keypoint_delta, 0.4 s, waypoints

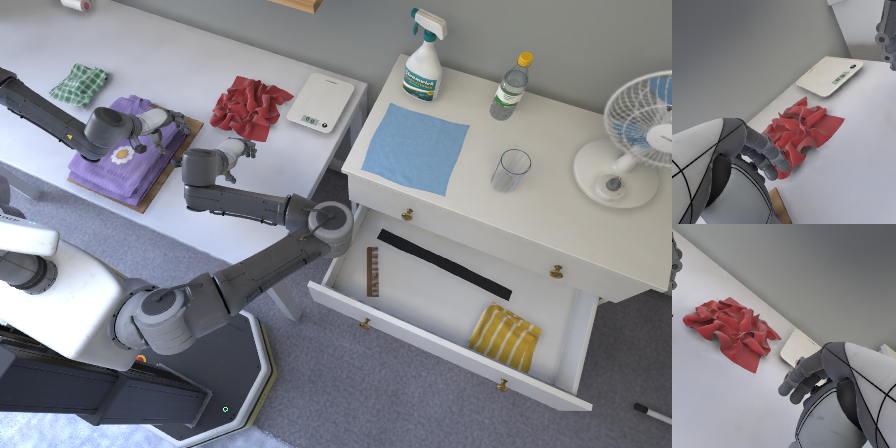R -334 1057 635, 2 100 6, 36 -6 93, 72, tips 11 7 134, 25 95 135, 7 95 135, -11 96 131. L -534 1059 731, 4 100 4, -55 6 -83, 71, tips 11 -7 134, 25 -95 136, 7 -95 135, -11 -95 132. Base. Camera 1413, -5 92 39, 100 5 0

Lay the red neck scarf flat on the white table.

R501500500498500495501499504t500500500i500500500m500500500r500500500 L501500500497500496502499503t500500500i500500500m500500500r500500500 B501516500
